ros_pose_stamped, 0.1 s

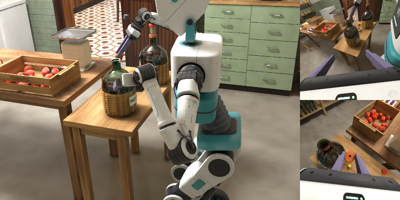R 508 -302 1020, 56 26 -79, 41 -91 0, 39. L 297 215 1060, 43 -71 -55, -89 -45 -11, 128. Base. Camera -104 1563 1693, 21 -87 -45, -98 -21 -5
right_pose: {position: {x: 0.5079, y: -0.3025, z: 1.0201}, orientation: {x: -0.924, y: -0.199, z: -0.318, w: 0.069}}
right_gripper: {position: 0.0391}
left_pose: {position: {x: 0.2970, y: 0.2146, z: 1.0596}, orientation: {x: 0.737, y: -0.483, z: 0.427, w: 0.204}}
left_gripper: {position: 0.1280}
base: {forward: 0.0000, left: 0.0000, turn_left: 0.000}

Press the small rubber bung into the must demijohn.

right_pose: {position: {x: 0.4704, y: -0.2733, z: 1.0492}, orientation: {x: -0.928, y: -0.185, z: -0.317, w: 0.064}}
right_gripper: {position: 0.0378}
left_pose: {position: {x: 0.2971, y: 0.2147, z: 1.0598}, orientation: {x: 0.737, y: -0.482, z: 0.428, w: 0.204}}
